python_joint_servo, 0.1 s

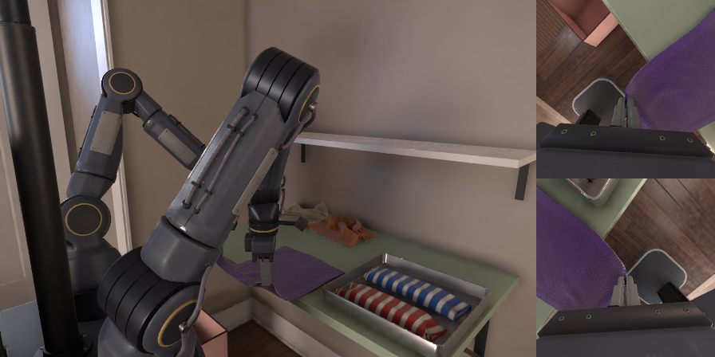R joints -13 34 17 115 -39 48 -76, 382 -62 79, 3 0 -100, -71 -70 -2, 3. L joints -4 26 12 120 -37 45 -91, 382 146 78, 3 0 -100, 71 -71 2, 3. Torso joints 460. Base. Camera -93 -622 489, 64 74 -22, 76 -65 -1
right.servo_j([-0.223, 0.599, 0.296, 2.001, -0.688, 0.838, -1.334])
right.gripper.move(0.003)
left.servo_j([-0.066, 0.459, 0.210, 2.089, -0.652, 0.782, -1.593])
left.gripper.move(0.003)
torso.move(0.460)
base.move(0.000, 0.000, 0.000)

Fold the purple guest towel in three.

right.servo_j([-0.182, 0.625, 0.326, 1.893, -0.619, 0.945, -1.435])
right.gripper.move(0.001)
left.servo_j([-0.044, 0.492, 0.235, 1.976, -0.583, 0.899, -1.676])
left.gripper.move(0.001)
